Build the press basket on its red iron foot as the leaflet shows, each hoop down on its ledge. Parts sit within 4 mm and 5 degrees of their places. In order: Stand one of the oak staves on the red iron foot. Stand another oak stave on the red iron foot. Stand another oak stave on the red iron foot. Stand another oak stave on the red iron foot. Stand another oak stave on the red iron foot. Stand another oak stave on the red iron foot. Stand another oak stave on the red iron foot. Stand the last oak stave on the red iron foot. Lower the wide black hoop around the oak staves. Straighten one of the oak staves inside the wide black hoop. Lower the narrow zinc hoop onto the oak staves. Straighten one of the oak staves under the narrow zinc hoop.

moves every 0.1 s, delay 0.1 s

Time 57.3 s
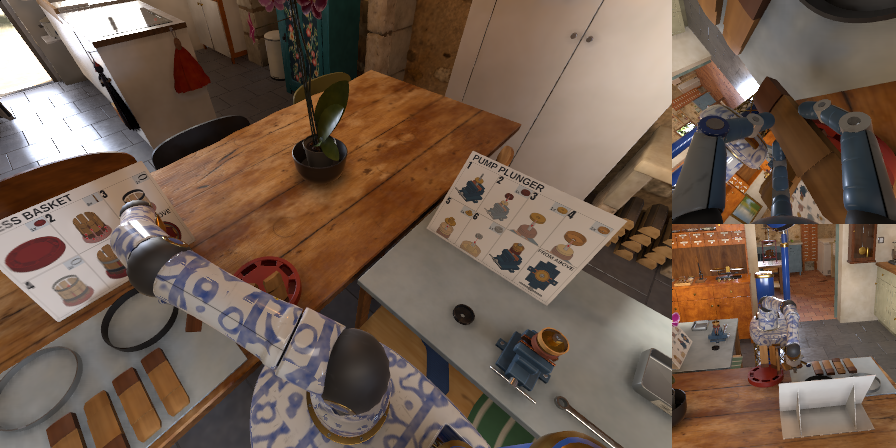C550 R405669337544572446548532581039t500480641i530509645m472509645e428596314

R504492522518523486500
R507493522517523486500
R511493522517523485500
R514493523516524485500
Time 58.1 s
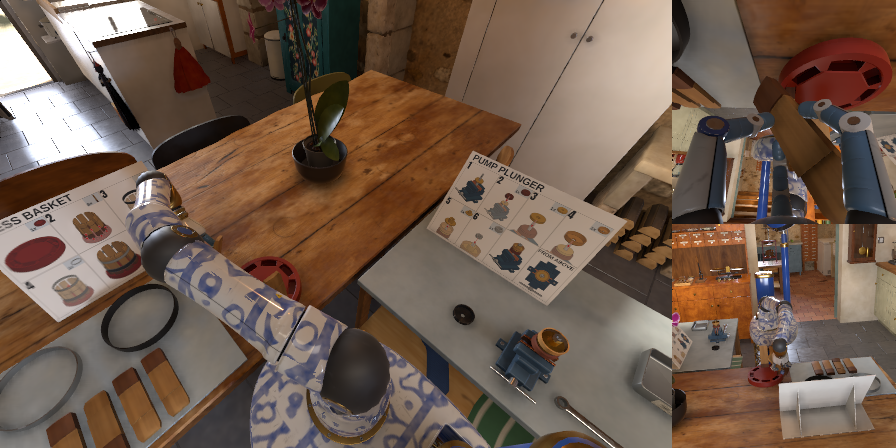C550 R413663357542578454591468528039t500480641i530509645m472509644e431596320

R517497522514526485500
R516498521514526486500
R514500520513525486500
R513501518512524487500
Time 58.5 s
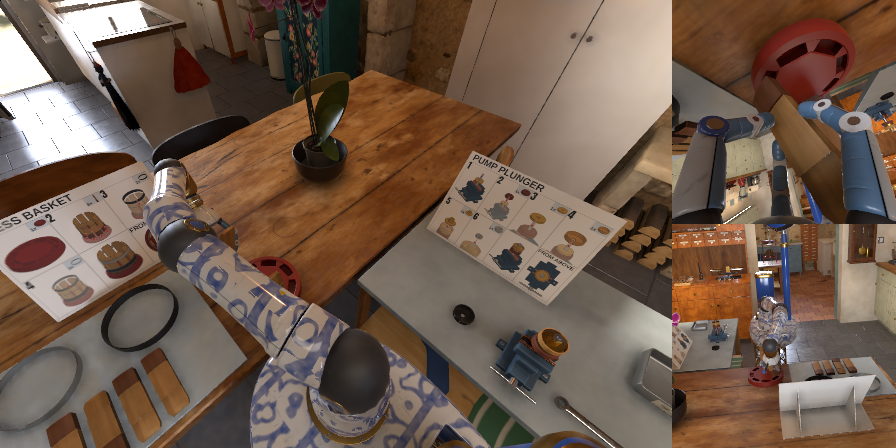C550 R422661368542578454580444479039t500480641i530509645m472509644e435600328

R512503515511523489500
R510505509508518491500e503509505
R508507504505511494500e499507499
R505506500503505497500e497501496
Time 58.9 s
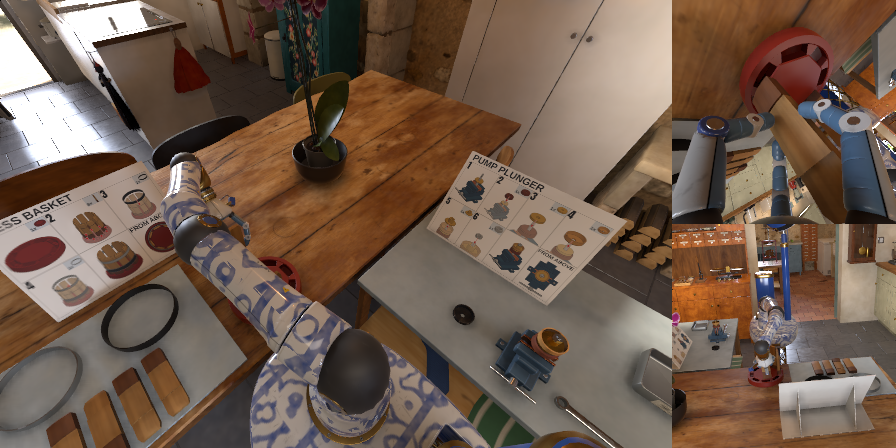C550 R426663373540578453561439450039t500480641i530509645m472509644e437602331

hold
R501500500
R500500500
hold
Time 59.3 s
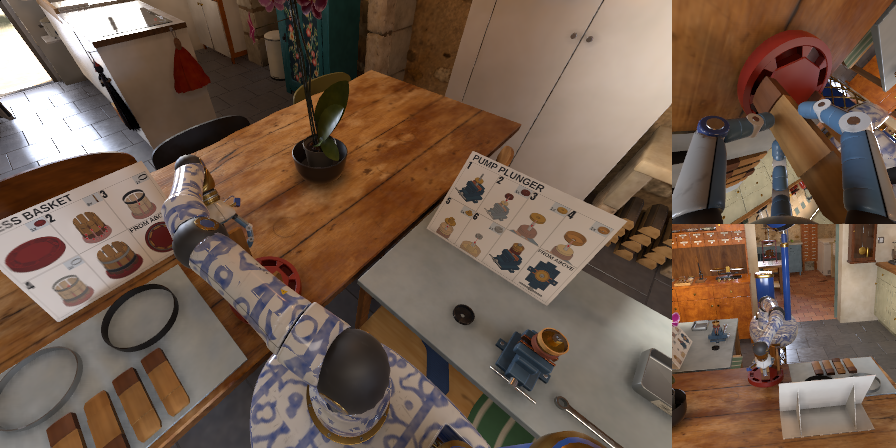C550 R427665373540579453557438446039t500480641i530509645m472509644e437602330

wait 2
R502505498
R503511496500500499500
R503512497
R501510499
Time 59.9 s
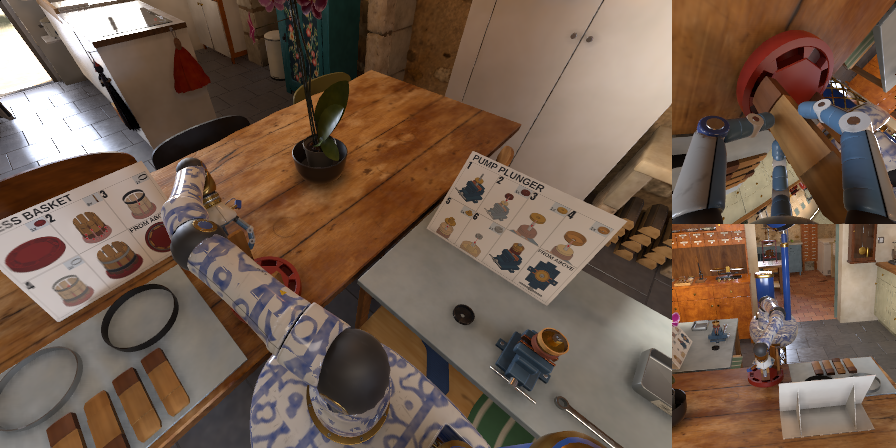C550 R428668372541578453557438446039t500480641i530509645m472509644e436604329

R500509500
R500509500
R501509500
R500508500
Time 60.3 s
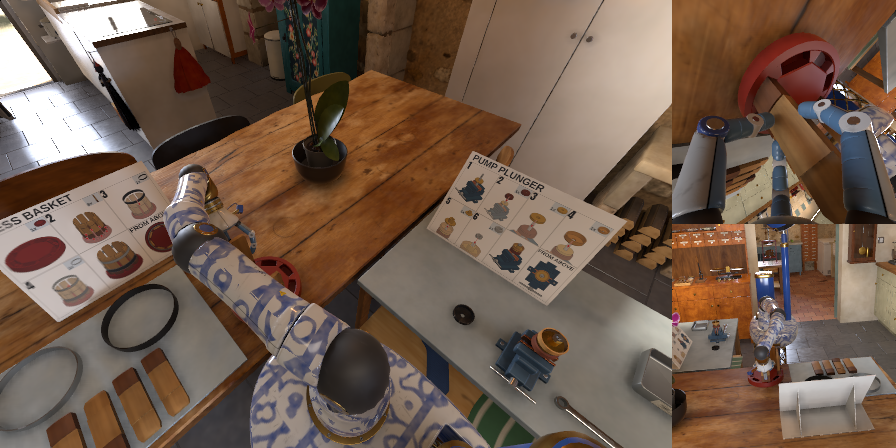C550 R428672372541578453557438446039t500480641i530509645m472509644e436605329

R500505500
hold
hold
hold
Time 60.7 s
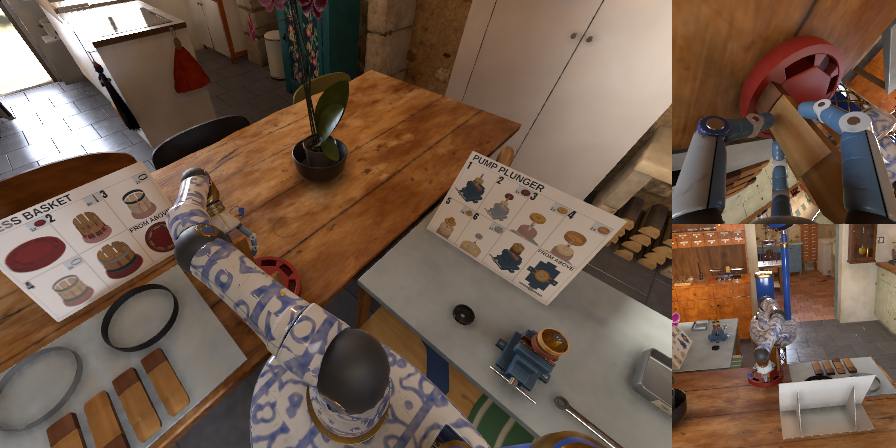C550 R428674372541578453557438446038t500480641i530509645m472509644e436607330

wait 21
R500500500t500499501i482496494m517497494
R499501500t500493503i490501498m509501498
R499501501t500485505i500507501m499508501
R498502502t500483504i505509502m494510502
R498502503i505508501m493508501
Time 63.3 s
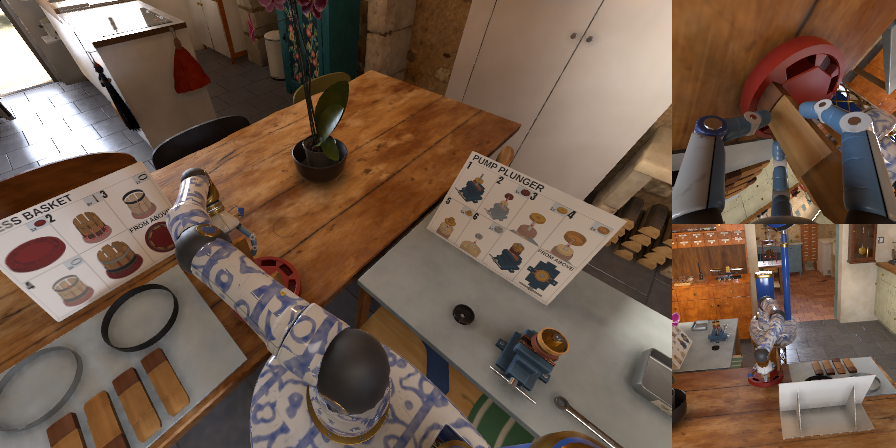C550 R428674372541578453557438446046t500472644i531511645m471511645e436607330

R498501503i504507501m495507501
R499501502i501503500m499503500
R499500502
R498495502m501499500
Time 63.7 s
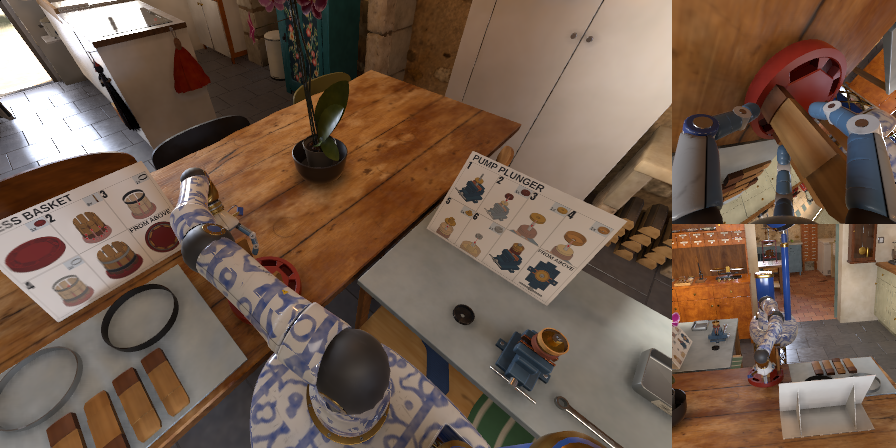C550 R427675373541578453557438446065t500461646i535520647m465521646e437609332

R498489502
R499486502
R499485502
R497488501500496500500
